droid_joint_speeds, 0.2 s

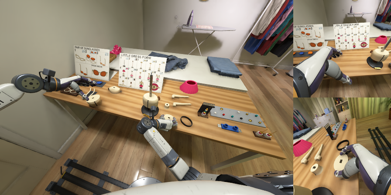R joints 6 -1 -33 99 -63 -112 151, 475 -213 28, 69 -43 -57, -53 -85 0, 64, tips 16 8 125, 24 82 126, 5 92 126, -10 40 58, -21 40 53. L joints 79 71 -78 104 103 -40 25, 574 238 251, -3 -59 -81, -98 18 -10, 96, tips 15 9 124, 21 -102 125, 4 -102 126, -13 -103 122, -27 -98 105. Torso joints 640. Base. Head -8 46. Camera 130 -11 613, 69 -10 -72, -14 -99 0

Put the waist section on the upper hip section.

[0.04, 0.02, -0.01, 0.47, -0.14, 0.02, -0.57, 0.49, 0.000, 0.000, 0.000, 0.000, 0.000, 0.000, 0.000, 0.000, 0.000, 0.000, 0.000, 0.000, 0.000, 0.000, 0.000, 0.01, 0.01, 0.00, 0.01, 0.00, -0.01, 0.00, 0.01, 0.000, 0.000, 0.000, 0.000, 0.000, 0.000, 0.000, 0.000, 0.000, 0.000, 0.000, 0.000, 0.000, 0.000, 0.000, -0.004, 0.000, 0.000, 0.00, 0.00, 0.00]
